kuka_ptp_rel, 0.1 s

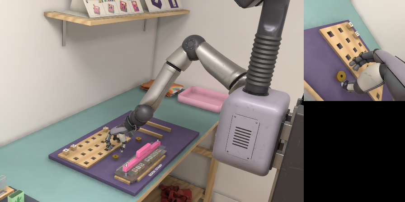R joints 119 15 20 104 36 27 -55, 533 -93 65, 0 0 -100, 100 8 0, 35, tips 13 16 104, 20 63 105, 5 63 106, -8 34 56. Torso joints 810. Base. Camera -90 898 726, 41 -84 -36, -87 -48 11

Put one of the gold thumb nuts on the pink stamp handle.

PTP_REL {A1 0.00, A2 -0.01, A3 -0.03, A4 -0.02, A5 -0.04, A6 -0.04, A7 0.05}
GRIP(34.9)
